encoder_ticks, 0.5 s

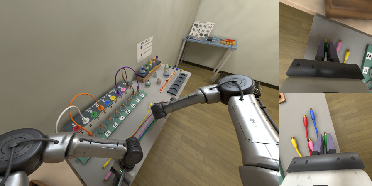R joints 99 48 -127 117 54 -92 -36, 480 -351 43, 26 -61 -75, -93 -38 -1, 12. L joints 93 3 -118 115 111 -92 55, 274 52 43, -31 58 -75, 81 58 12, 12. Torso joints 420. Base. Camera 232 -34 609, 62 -30 -73, -43 -90 0
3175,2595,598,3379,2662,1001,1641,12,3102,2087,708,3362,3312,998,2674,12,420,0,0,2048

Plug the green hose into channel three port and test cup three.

3221,2698,671,3381,2821,1123,1488,0,3192,2108,741,3502,3184,1086,2860,0,422,0,0,2048
